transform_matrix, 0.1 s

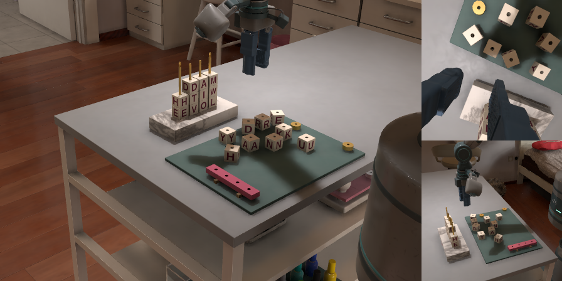R 636 -59 158, 1 0 -100, -24 97 0, 36. Base. Camera -387 827 679, 70 -53 -47, -59 -81 2
matrix: -0.972 -0.235 0.006 0.636 -0.235 0.972 0.002 -0.059 -0.006 0.000 -1.000 0.158; gripper: 0.036
base: 0.000 0.000 0.000

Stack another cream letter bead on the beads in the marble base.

matrix: -0.869 -0.496 0.003 0.619 -0.496 0.869 -0.004 -0.079 -0.001 -0.005 -1.000 0.141
